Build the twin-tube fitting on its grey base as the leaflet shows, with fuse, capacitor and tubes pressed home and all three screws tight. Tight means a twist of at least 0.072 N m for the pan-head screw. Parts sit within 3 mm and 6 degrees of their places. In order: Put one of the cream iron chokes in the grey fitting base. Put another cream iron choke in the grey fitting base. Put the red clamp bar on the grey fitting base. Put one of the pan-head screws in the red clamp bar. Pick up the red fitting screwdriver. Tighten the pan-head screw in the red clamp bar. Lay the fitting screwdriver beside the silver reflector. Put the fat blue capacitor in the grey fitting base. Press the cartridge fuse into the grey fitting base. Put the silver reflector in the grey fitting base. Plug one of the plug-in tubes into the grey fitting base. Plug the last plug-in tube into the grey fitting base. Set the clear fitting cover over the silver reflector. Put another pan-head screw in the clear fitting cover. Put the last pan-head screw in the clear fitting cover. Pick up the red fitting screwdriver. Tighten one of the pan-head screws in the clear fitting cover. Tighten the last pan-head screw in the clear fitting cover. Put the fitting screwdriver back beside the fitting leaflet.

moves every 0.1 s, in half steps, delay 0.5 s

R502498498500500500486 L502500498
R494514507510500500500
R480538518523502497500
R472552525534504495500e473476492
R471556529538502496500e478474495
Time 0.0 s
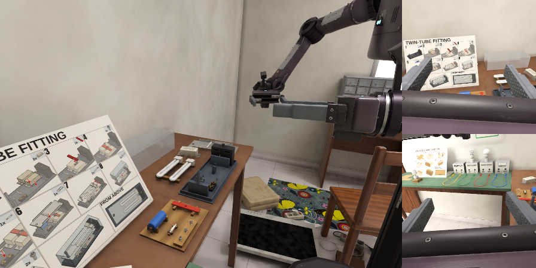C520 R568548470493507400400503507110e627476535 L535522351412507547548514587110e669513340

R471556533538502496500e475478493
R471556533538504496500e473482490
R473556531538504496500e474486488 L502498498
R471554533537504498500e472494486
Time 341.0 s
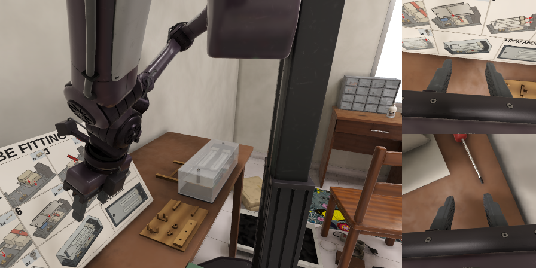C520 R425593441466589470429496570044e479487513 L444576348461591517539500592050e496464281

R563474579500532498500
R561472578500532498500
R564474577498530498500
R560474574498528500500
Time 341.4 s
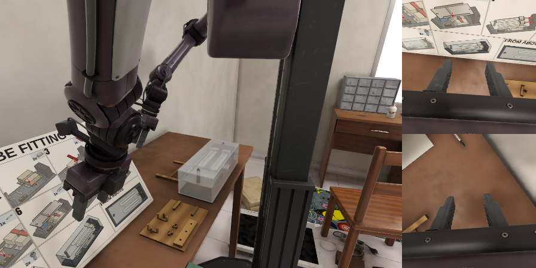C520 R441586460462590479449499586044e498480530 L444576348461591517539500592050e496464281

R554476564500526502500
R542480552500522502500
R524490530500512500500
hold
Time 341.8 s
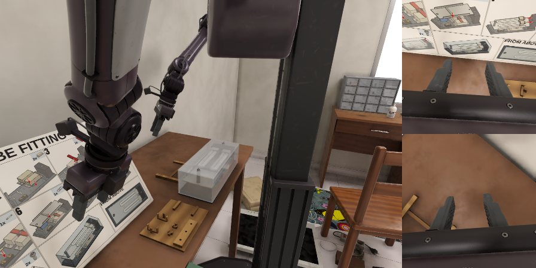C520 R455580478460591488471500596044e517471538 L444576348461591517539500592050e496464281

hold
hold
hold
hold
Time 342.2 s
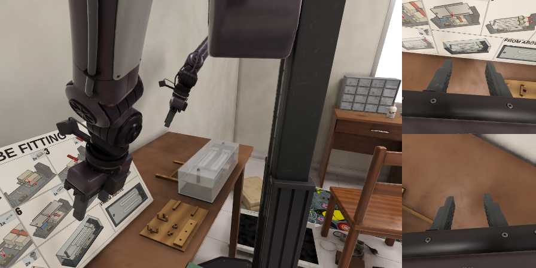C520 R464576489458591494487500599044e531465540 L444576348461590516539500592050e496464281

R504498499
hold
hold
hold
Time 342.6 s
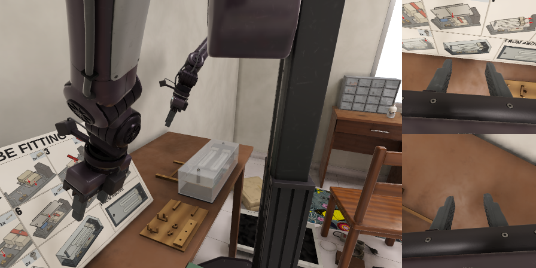C520 R463576489458591494487500599044e531465540 L444576348461591517539500592050e496464281

hold
hold
hold
hold
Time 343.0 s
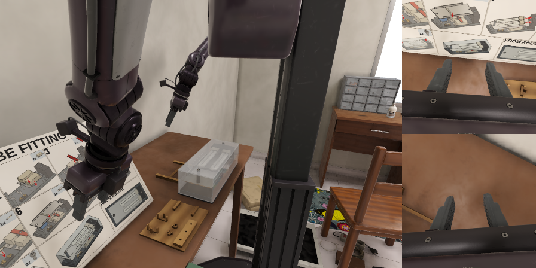C520 R464576489458591495487500599044e531465540 L444576348461591516539500592050e496464281

hold
hold
hold
hold
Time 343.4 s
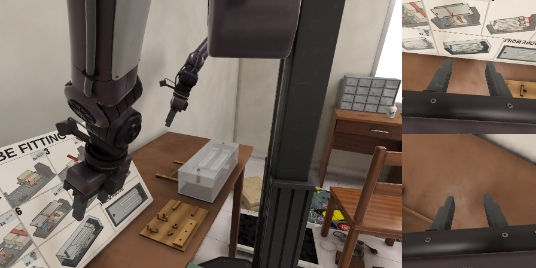C520 R464576489458591494487500599044e531465540 L444576348461591516539500592050e496464281

hold
hold
hold
hold
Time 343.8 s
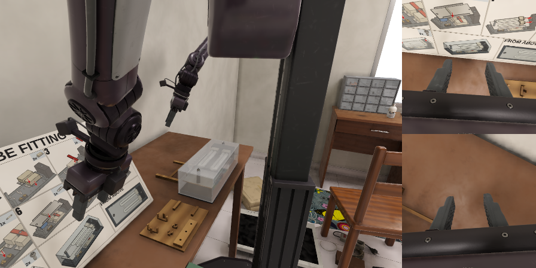C520 R464576489458591494487500599044e531465540 L444576348461591516539500592050e496464281

done
